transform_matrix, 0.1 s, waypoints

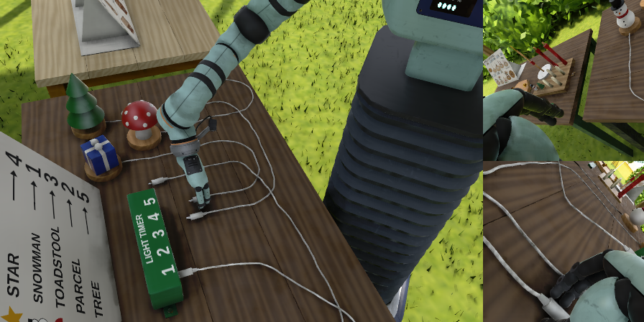R 347 -413 12, 0 0 -100, 73 69 0, 21, tips 13 22 104, 20 56 105, 5 56 105. L 393 209 309, 0 0 -100, -100 0 0, 81, tips 13 10 103, 18 -89 104, 3 -90 105. Base. Camera 855 -113 777, -63 -25 -74, -40 92 3
right matrix: -0.688 0.726 -0.001 0.347 0.726 0.688 0.002 -0.413 0.002 0.000 -1.000 0.012; gripper: 0.021; thumb: 0.013 0.022 0.104; index: 0.020 0.056 0.105; middle: 0.005 0.056 0.105
left matrix: 0.000 -1.000 -0.003 0.393 -1.000 0.000 0.001 0.209 -0.001 0.003 -1.000 0.309; gripper: 0.081; thumb: 0.013 0.010 0.103; index: 0.018 -0.089 0.104; middle: 0.003 -0.090 0.105
base: 0.000 0.000 0.000

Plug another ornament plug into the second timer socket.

right matrix: -0.690 0.723 0.005 0.347 0.723 0.690 -0.003 -0.414 -0.006 0.001 -1.000 0.011; gripper: 0.010; thumb: 0.013 0.028 0.104; index: 0.020 0.049 0.105; middle: 0.005 0.050 0.105
left matrix: 0.000 -1.000 -0.002 0.393 -1.000 0.000 0.000 0.209 0.000 0.002 -1.000 0.308
